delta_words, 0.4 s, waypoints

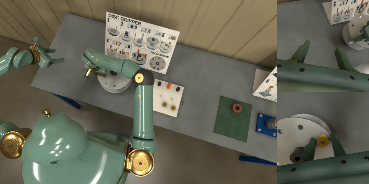R -209 1014 399, 2 100 0, -96 2 28, 38. L -414 899 457, 47 76 45, 69 0 -73, 66. Base. Camera 2007, 1 96 28, 100 -1 0

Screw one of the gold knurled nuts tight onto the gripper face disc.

R right 0 ccw 33 L right 0 B500500500
